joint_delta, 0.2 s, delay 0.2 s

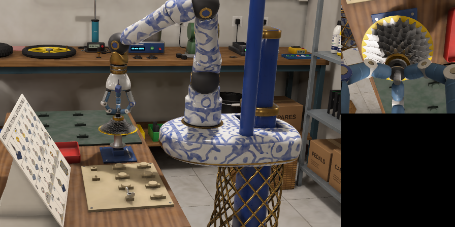R joints -80 32 -88 128 36 57 8, 386 27 155, 0 -4 -100, 79 -61 2, 19, tips 0 -19 133, 15 9 133, -14 8 133. Torso joints 518. Base. Camera 624 1814 689, -23 -93 -28, -97 22 4

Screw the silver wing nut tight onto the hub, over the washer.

R500500500500500500500623t500438514i556533514m443534513 B500500500
